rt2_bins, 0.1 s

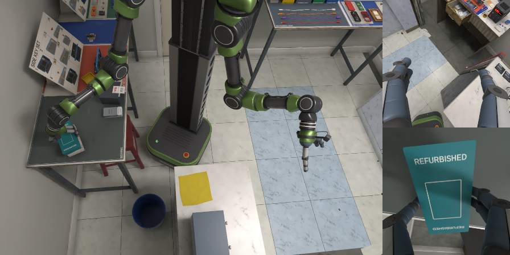R 588 -393 72, -15 2 -99, -80 59 13, 85, tips 0 -53 145, 12 49 146, -12 49 146. L 252 739 346, 20 61 -77, 97 -23 7, 126, tips 0 75 145, 12 -74 147, -12 -74 147. Base. Camera 856 377 1332, -44 -15 -89, -43 90 6

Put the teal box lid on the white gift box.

0 128 127 127 128 128 128 113 128 128 128 128 128 128 128 128 128 128 128 128 128 128 128 0 128 128 128 128 128 128 128 128 128 128 128 128
